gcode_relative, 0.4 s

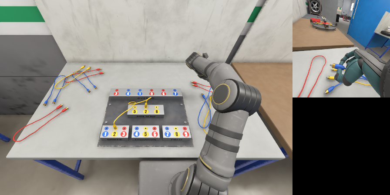R 548 -216 136, 39 -36 -85, -69 -73 0, 3, tips 14 27 90, 17 48 92, 5 38 53. Base. Head 0 50. Camera 17 158 650, 64 0 -77, 0 -100 0

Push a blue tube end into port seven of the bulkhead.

G91 G1 X6.0 Y35.2 Z28.5 A8.6 B10.2 C20.8 S0.0
M100 (thumb) -0.2 -4.8 2.0
M100 (index) -1.1 3.6 1.7
